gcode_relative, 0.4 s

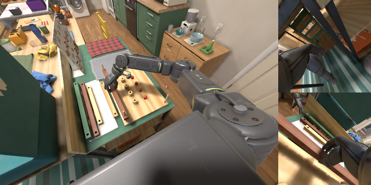R 516 -59 927, -2 4 -100, 1 100 4, 20, tips 13 23 104, 21 55 105, 4 56 105, -9 36 47, -18 35 42. L 141 321 716, 0 0 -100, -100 0 0, 81, tips 13 10 103, 18 -89 104, 3 -90 105, -11 -90 102, -24 -88 86. Base. Camera 115 -32 1430, 50 -26 -83, -47 -88 0

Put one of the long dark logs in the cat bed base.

T1 G91 G1 X0.1 Y-0.2 Z-9.2 A0.0 B0.0 C0.0 S5.3
